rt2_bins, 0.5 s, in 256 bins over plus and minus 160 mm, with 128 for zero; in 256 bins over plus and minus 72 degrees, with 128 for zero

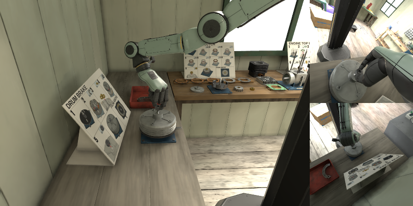R 487 -328 154, 0 0 -100, -47 88 0, 9, tips 21 37 148, 21 76 150, 8 54 76, -13 52 68. Camera 729 441 575, -25 -85 -45, -96 29 0

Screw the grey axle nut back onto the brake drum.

0 128 128 125 128 128 131 255 128 128 128 128 128 128 128 128 128 128 128 128
